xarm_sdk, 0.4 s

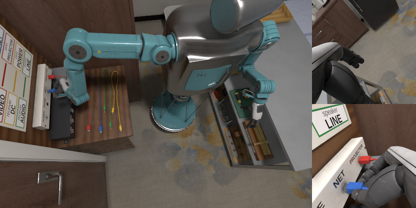R -10 -801 181, -5 -84 -54, -100 6 0, 4, tips 16 32 124, 16 57 125, 7 44 65. L 336 239 127, -6 0 -100, -100 0 6, 96, tips 15 12 123, 21 -106 124, 4 -106 125. Base. Camera 466 -368 994, -33 12 -94, 21 98 5
right.set_servo_cartesian([-10.0, -800.5, 181.0, 179.6, -57.1, -93.1])
right.set_gripper_position(34)
right.move_thumb(15.6, 31.8, 123.7)
right.move_index(15.9, 56.8, 125.4)
right.move_middle(6.9, 44.5, 64.7)
left.set_servo_cartesian([335.7, 239.0, 127.2, 176.7, -0.1, -90.0])
left.set_gripper_position(850)
left.move_thumb(15.1, 12.0, 123.1)
left.move_index(21.2, -105.7, 124.2)
left.move_middle(4.1, -106.2, 125.3)
base.move(0.0, 0.0, 0.0)

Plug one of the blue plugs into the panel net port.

right.set_servo_cartesian([-9.5, -812.6, 182.5, 182.8, -57.2, -97.4])
right.set_gripper_position(0)
right.move_thumb(20.6, 65.5, 108.1)
right.move_index(22.8, 23.6, 106.7)
right.move_middle(6.9, 44.5, 62.7)
left.set_servo_cartesian([335.7, 238.5, 127.3, 176.7, -0.1, -90.0])
base.move(-0.1, 0.0, 0.0)
